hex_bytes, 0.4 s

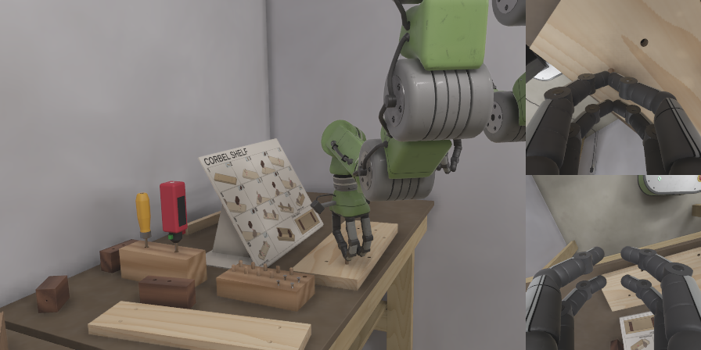R 442 210 1217, 0 100 0, -68 0 -74, 17, tips 18 -17 147, 18 16 146, -18 16 146, -18 -16 146. L 190 370 1061, 9 100 4, -34 -1 94, 0, tips 18 0 144, 18 -9 147, -18 -6 147, -18 6 147. Base. Camera 420, -1 17 98, 100 4 0

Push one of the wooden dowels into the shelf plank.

7378D58817F980287CDCA8008008008008008008008008008008008007DC8076AB800800800FF37FF84080980075E83880077F838800881838800800800
